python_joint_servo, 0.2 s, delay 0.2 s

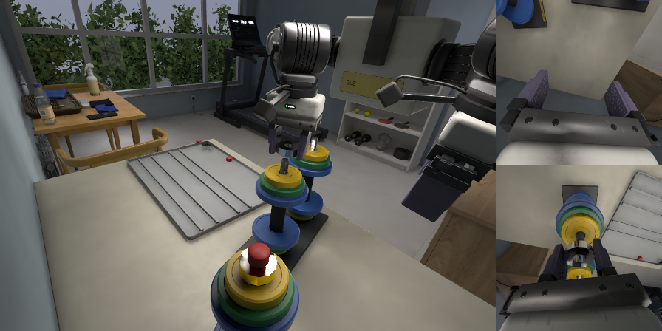R joints 94 -15 -93 35 96 -91 -155, 626 119 282, 0 0 -100, 42 -91 0, 43. L joints 101 50 -98 78 105 -86 -54, 606 348 308, 2 -17 -99, -99 -14 0, 94. Torso joints 381. Base. Camera 977 397 479, -59 -65 -48, -76 65 6
right.servo_j([1.647, -0.255, -1.615, 0.617, 1.667, -1.596, -2.704])
right.gripper.move(0.043)
left.servo_j([1.762, 0.872, -1.714, 1.363, 1.833, -1.502, -0.947])
left.gripper.move(0.094)
torso.move(0.381)
base.move(0.000, 0.000, 0.000)

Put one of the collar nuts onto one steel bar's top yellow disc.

right.servo_j([1.643, -0.248, -1.618, 0.629, 1.659, -1.583, -2.699])
right.gripper.move(0.033)
